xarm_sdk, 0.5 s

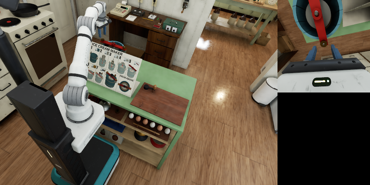R 717 255 1031, 1 0 -100, -99 12 -1, 50. Base. Camera -371 -485 1751, 65 20 -73, 41 -91 11
arm.set_servo_cartesian([717.3, 255.4, 1030.9, -179.3, 0.3, -97.0])
arm.set_gripper_position(385)
base.move(0.0, 0.0, 0.0)

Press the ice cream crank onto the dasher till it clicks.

arm.set_servo_cartesian([660.2, 198.9, 1110.3, -175.1, -1.0, -80.5])
arm.set_gripper_position(423)
base.move(-0.1, 0.0, 0.0)
